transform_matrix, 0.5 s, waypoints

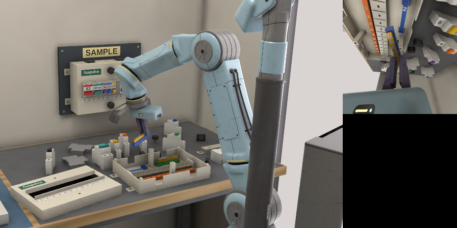R 507 -59 133, -7 -24 -97, 99 7 -9, 7. Base. Camera -511 980 621, 63 -72 -28, -75 -66 4
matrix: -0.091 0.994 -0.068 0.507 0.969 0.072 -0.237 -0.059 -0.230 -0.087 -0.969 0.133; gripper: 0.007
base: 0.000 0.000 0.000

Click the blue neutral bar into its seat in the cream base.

matrix: 0.269 0.963 -0.003 0.516 0.963 -0.269 -0.009 -0.050 -0.009 -0.001 -1.000 0.078; gripper: 0.000
